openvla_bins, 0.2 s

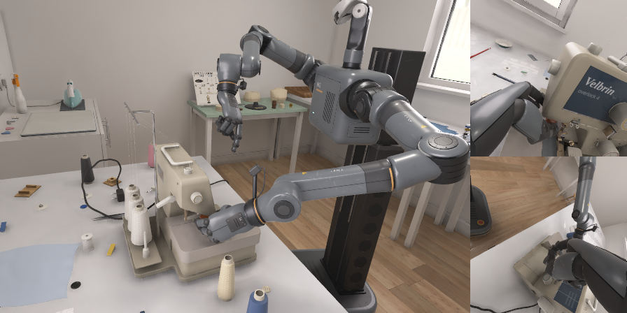R -44 -63 960, -47 79 39, 51 61 -61, 0, tips 35 77 95, 30 110 121, 6 40 65, -13 38 60. L -76 163 767, -52 19 83, 73 -39 55, 7, tips 17 -29 123, 25 -60 125, 6 -45 64, -14 -42 56. Base. Camera 1312, 6 -92 -38

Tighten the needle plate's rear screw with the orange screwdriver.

128 128 128 128 128 128 0 128 128 128 128 128 128 128 128 128 128 128 128 128 128 128 128 128 128 0 128 128 128 128 128 128 128 128 128 128 128 128 128 128 128
